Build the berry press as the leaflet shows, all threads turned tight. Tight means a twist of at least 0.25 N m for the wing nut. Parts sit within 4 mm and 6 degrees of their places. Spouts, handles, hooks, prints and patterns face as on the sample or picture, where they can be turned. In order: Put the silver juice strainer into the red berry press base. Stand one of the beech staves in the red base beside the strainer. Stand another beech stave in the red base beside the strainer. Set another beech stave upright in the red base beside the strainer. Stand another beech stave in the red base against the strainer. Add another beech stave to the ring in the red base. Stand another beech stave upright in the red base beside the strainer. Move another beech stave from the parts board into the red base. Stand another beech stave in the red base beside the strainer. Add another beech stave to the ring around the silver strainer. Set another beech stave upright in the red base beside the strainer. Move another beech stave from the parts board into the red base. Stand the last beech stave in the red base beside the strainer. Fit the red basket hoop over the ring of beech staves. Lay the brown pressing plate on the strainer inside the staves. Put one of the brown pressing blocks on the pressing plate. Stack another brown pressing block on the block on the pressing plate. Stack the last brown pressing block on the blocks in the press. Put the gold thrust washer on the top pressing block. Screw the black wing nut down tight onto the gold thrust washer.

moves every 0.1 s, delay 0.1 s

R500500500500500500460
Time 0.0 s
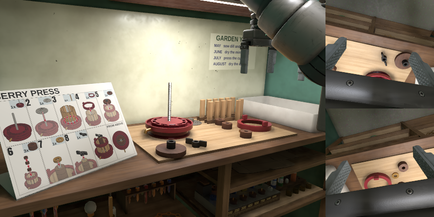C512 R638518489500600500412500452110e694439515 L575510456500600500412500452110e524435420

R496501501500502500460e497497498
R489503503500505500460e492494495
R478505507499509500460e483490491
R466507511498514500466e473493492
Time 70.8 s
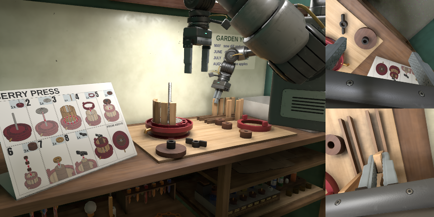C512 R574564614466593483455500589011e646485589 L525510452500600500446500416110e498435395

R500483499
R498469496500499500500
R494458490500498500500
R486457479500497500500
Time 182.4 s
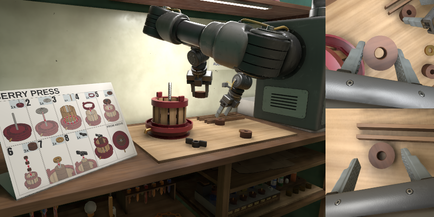C512 R577575580466587537573500568072e651488579 L542542552515586548596500471051e494470471

L462466488
L461467488
L459468488
L459474488
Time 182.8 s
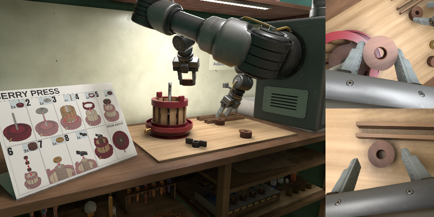C512 R577576580466586537573500568072e651488579 L526528546515586548596500471051e487463459

L458483487e488491474
L466495489
L481507494
L493511498
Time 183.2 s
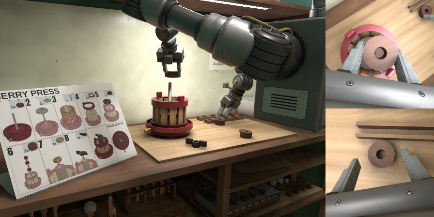C512 R577576580466586537573500569072e651488579 L509520541515586548596500471051e481459448

R500500501 L499507500
hold
hold
hold
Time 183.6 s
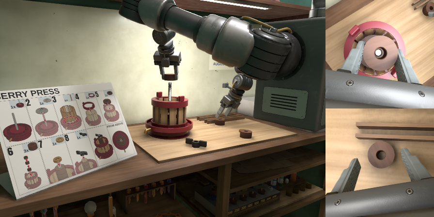C512 R577576580466586537573500569072e651488579 L507523541515587548596500471051e480461447

R499507502 L500504500
R498514504 L500508500
R497521505 L500512500
R496522505 L500515500
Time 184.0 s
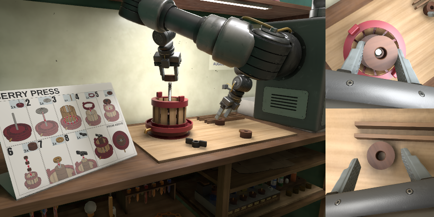C512 R577578581466587537573500569072e651491579 L507525540515586548596500471051e480462447

R497517503 L500524499
R498509501500500500460 L500534499
R499503500500500500460 L500543500
R500501500500500500460 L500546500
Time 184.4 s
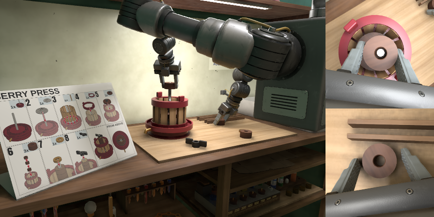C512 R575585583466587537573500568072e650496579 L507535540515586548596500471051e478468448

L500538500
R500500500500500500460 L500528499
R500499500500500500490 L501518499
R500500500500500500490 L501510499
